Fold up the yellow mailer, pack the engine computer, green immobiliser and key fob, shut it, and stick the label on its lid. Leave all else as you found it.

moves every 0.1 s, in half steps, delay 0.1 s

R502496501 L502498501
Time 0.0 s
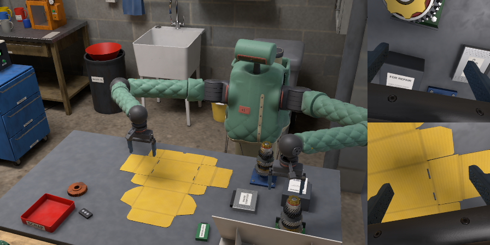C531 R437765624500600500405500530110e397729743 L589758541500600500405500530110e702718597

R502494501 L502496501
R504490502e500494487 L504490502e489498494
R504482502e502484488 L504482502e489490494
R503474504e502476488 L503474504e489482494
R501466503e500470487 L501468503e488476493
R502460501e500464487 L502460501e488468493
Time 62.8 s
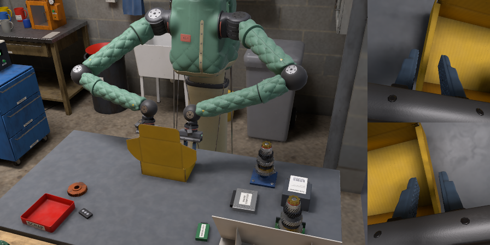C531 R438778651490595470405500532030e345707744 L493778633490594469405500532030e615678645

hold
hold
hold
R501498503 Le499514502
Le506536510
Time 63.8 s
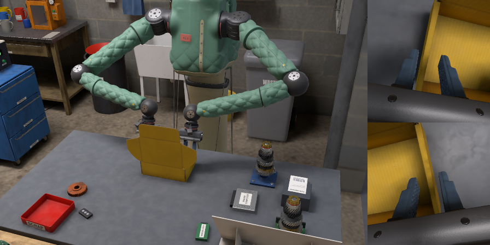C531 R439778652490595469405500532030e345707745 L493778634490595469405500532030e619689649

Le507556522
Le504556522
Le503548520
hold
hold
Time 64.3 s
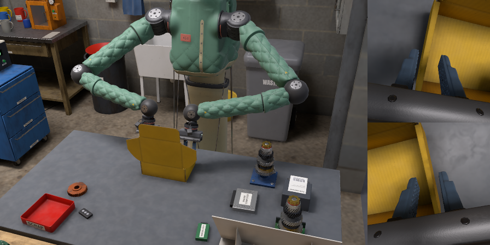C531 R438778652490595469405500532030e345707745 L493778634490595469405500532030e622702655

hold
hold
R457482504500500500540 L533490477503498499540
R413468506500502500540 L568482453505498498540
R391458505497502501540e450454559 L586478442508498498540
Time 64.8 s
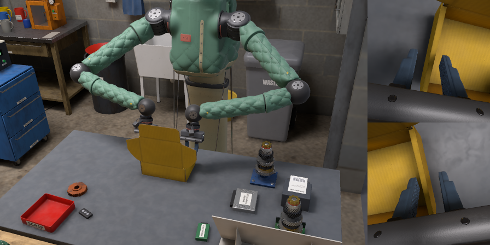C531 R433776652490595470405500532040e343706746 L497777630491595470405500531045e624702656

R394460507499502502540e457456554 L583480442508498498540
R393464492499504502522e465460545 L581486437509498496537
R396472478500506500500e476470532 L578494435509498496500
R396478460499506502500e483474518 L576498430509498496500
R405486449499506502500e495484502 L575500429509498496500
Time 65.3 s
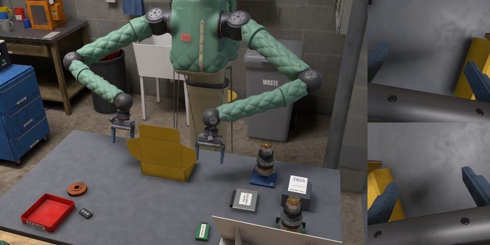C531 R405767649488594469406500535092e332695761 L519774614494597478405501530110e640693662

R419496431497508501500e508496477 L571508427509498496500
R434504415496510503500e520506454 L565514426509498496500
R454512405496510503500e533518434 L560520423509498496500
R465518400496510503500e541520424 L554522420511498497500
R475524398496510503500e548520415 L548524419511498497500
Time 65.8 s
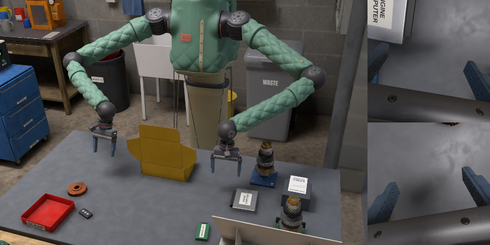C531 R386769628485594468409500542092e333693756 L536778593497599487404501528110e644689663

R482526395495510504500 L547524416511498497500
R489526394494510503500 L544522414510498498500
R492526396494512503500 L542516414508498498500
R494528397494512503500e577524403 L541510411508498498500
R495526395494512503500e585520400 L536504420507498499500
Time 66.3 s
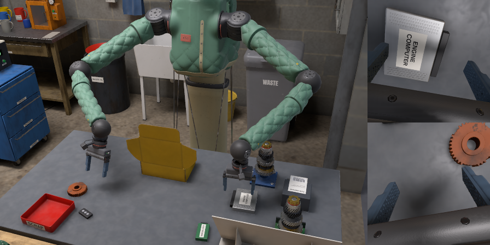C531 R382777599479592467414499551092e346699736 L548785570499600497404500527110e636691659

R494524392494512503500e596520397 L523500449
R493526394494514503500e607524398 L509496484
R489522394494516503500e620520394
R488516400492516502500e626514397
R492506439494510503500 L498496504
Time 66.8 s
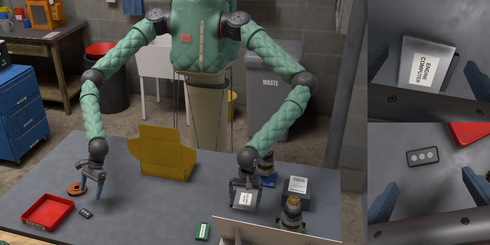C531 R380784573474590466420499560092e367702714 L553785561499600500403499526110e631692656

R498500483
hold
R500496504
hold
hold
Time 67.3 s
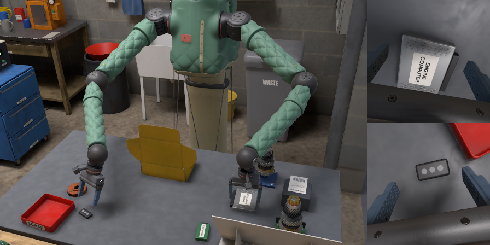C531 R378785565471589465423500564092e375702707 L553785561500600499403500526110e631692656

R503498499 L498498499
hold
L497496501
R498496504
hold
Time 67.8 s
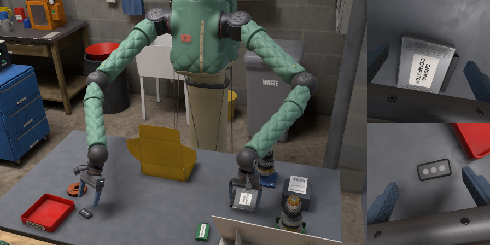C531 R379785565471589465423500564092e376702707 L552786560499600500403500526110e630692656

hold
L497532501501500498500
L498568499e445538484
L497576501
L500552500
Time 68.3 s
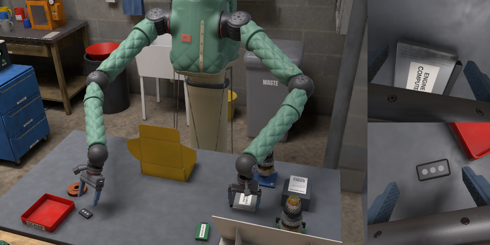C531 R378785565471589465423500564092e376703707 L552795560500600500403500526110e627695655

L499536506
L502518510
L500506509
hold
hold
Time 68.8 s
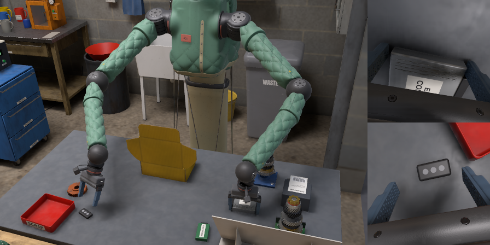C531 R379785565471589465423500564092e375702707 L552803561500600500403500526110e625699656

hold
hold
hold
L500494504
L500492504
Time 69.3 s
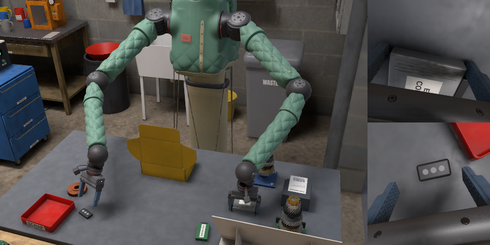C531 R379785565471589465423500564092e376703707 L552803561500600500403500526110e625700655

hold
hold
hold
L498496504500502500460
L498496504500502500460
L498496504500500500460
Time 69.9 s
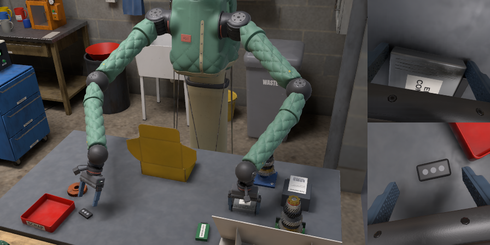C531 R379785565471589465423500564092e376703707 L552802561500600500404500527110e625699656

hold
hold
L501496503500500500460
L501496503500500500490
L501496503500500500490
L499496502500500500490
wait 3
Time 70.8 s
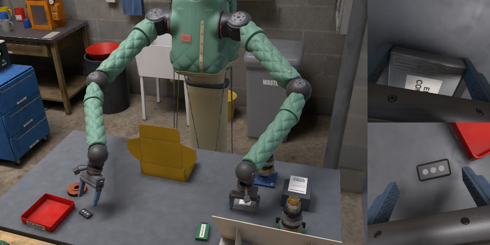C531 R379785565471589465423500564092e376702707 L552802561500600500404500526100e625699656

hold
L498484504
L498468504
L501446503
L500428504501500498500e490476485
L491418513501506498500
L479418527501512498500
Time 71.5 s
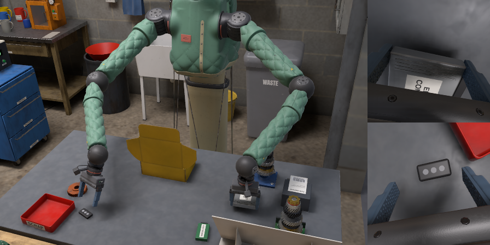C531 R379785565471589465423500564092e375702707 L552794561500600500404500526100e628695656

L465428549499522497500
L449438570497530496500
L442446582497536496500e498486495
L441450589500538496500e493486492
L442454591500538496500e490486490
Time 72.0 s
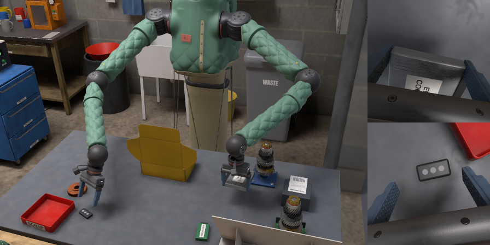C531 R378785565471589465423500564092e376702707 L544778572502600497410503543100e635688657

L444458592500536496500
L442460591502536496500
L440466595502536496500
L439470597502536496500
L441472593503536495500e469498481
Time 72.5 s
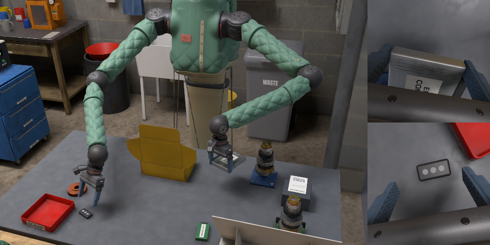C531 R379785565471589465423500564092e376702707 L527767598504600495432506573100e636684657

L438472594503536495500e462498477
L436474590502536496500e456502476
L430480592504536497500e450508475
L428484588504536497500e438510471
L423486584504536497500e430512469
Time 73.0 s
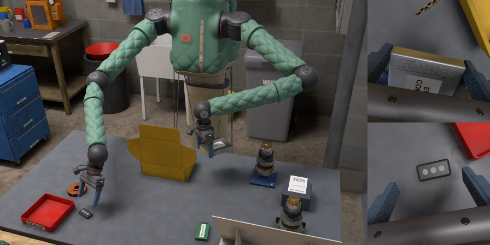C531 R379785565471589465423500564092e376702707 L511762621504600494460507591100e630683653

L419488579504538497500e421516469
L411492573504538497500e411516468
L407498563503536499500e403516469
L401502553504536500500e398518470
L397504544504536500500e390518473
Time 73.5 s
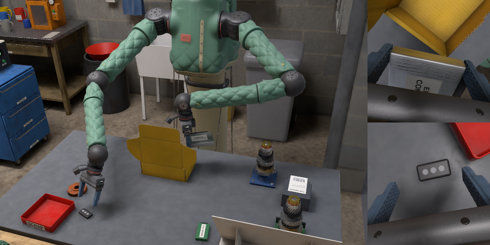C531 R379785565471589465423500564092e376702707 L489761640503600496492505600100e612686646

L393508534504534500500e385518477
L391510525504534500500e385518481
L397514515504530500500e390522489
L406518506504526502500e399520493
L436526502502516501500e428522500
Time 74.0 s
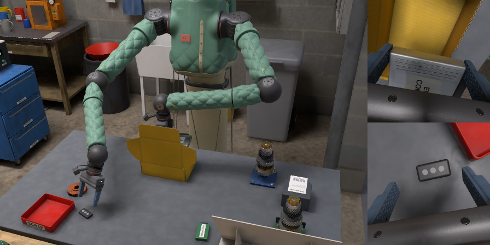C531 R378785565471589465423500564092e376702707 L461765648501600500524500597100e585691640

L470532500500508500500e460522503
L496522500e480514503
hold
L504494500
hold
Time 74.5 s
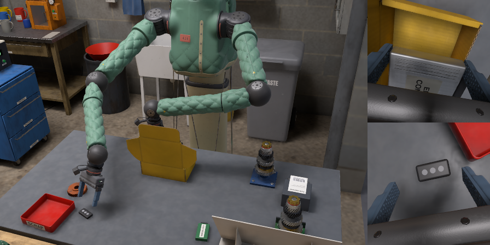C531 R378785565471589465423500564092e376702707 L451771648500600501532499595100e576694640

hold
hold
L504496500
hold
hold
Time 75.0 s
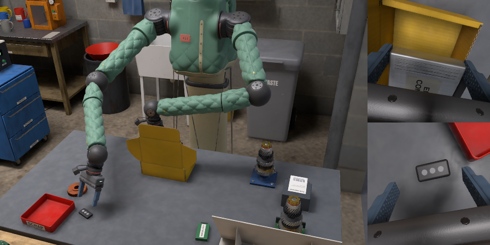C531 R378785565471589465423500564092e376702707 L451771648500600501532499595100e576694640

hold
L503522499
L504550497496500498500
L504566497
L504562497
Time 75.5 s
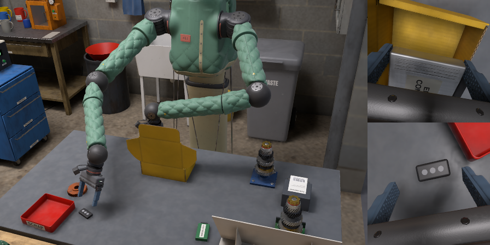C531 R378785565471589465423500564092e376702707 L452775647500600501532499595100e575697641

L504562500
L503560499e482536513
L502560501e480532512
L501554503e483528511
L501542503e481524510
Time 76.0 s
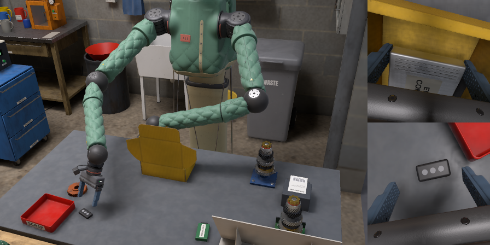C531 R378785565471589465423500564092e376702707 L452795646500600500531500595100e574705644

L501526503e483518507
L502508501e486510504
L504500502e487506502
Le490504502
hold
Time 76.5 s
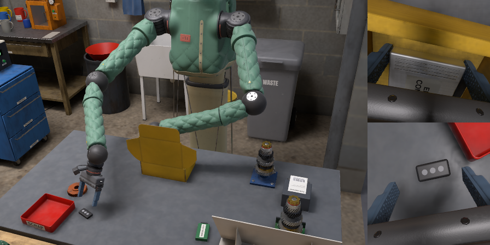C531 R378785565471589465423500564092e376702707 L452802647500600500532500595100e572709646

L502500501500500500510
hold
hold
hold
hold
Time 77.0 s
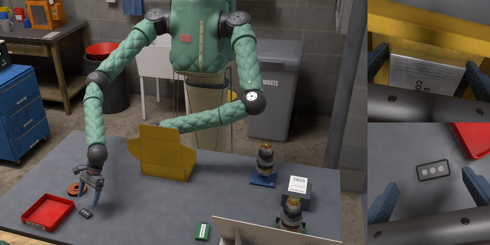C531 R378785565471589465423500564092e376702707 L452802647500600500531500595110e572709646

hold
L504492502
L504468502
L502438501
L499412502e501462485
L503404504e502456483
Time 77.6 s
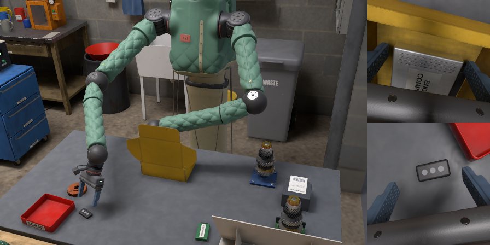C531 R378785565471589465423500564092e376702707 L452796646500600500531500595110e573706645

L517400507500496500500e513454484
L536402508501492498500
L556404510501488498500
L573414512500484496500
L580420507500482496500
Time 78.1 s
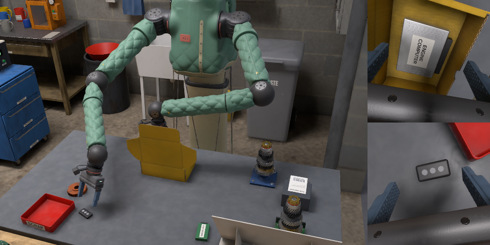C531 R378785565471589465423500564092e376702707 L458771648501600500526500596110e582693641

L581420501500480496500
L582424487500478496500e571460504
L582428474500476496500e571458507
L581436459499474497500e571464511
L578442449498474499500e569468515
